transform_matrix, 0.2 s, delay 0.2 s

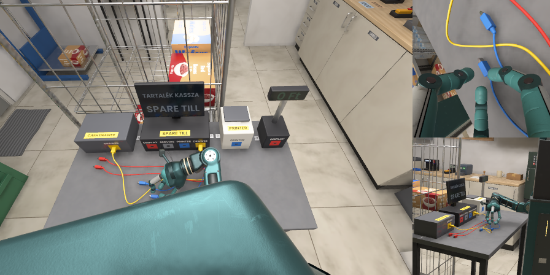R -59 344 52, -66 -7 -75, 75 -6 -65, 23, tips 0 -21 153, 17 10 152, -17 10 153. Base. Head 74 54. Camera 49 71 724, 16 56 -81, 96 -27 0
matrix: -0.007 0.754 -0.657 -0.059 0.996 -0.055 -0.074 0.344 -0.092 -0.655 -0.750 0.052; gripper: 0.023; thumb: 0.000 -0.021 0.153; index: 0.017 0.010 0.152; middle: -0.017 0.010 0.153
base: 0.000 0.000 0.000
head: 1.299 0.949

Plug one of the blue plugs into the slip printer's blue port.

matrix: -0.030 0.756 -0.653 -0.063 0.995 -0.037 -0.088 0.346 -0.091 -0.653 -0.752 0.052; gripper: 0.024; index: 0.018 0.010 0.153; middle: -0.018 0.010 0.153
head: 1.297 0.949
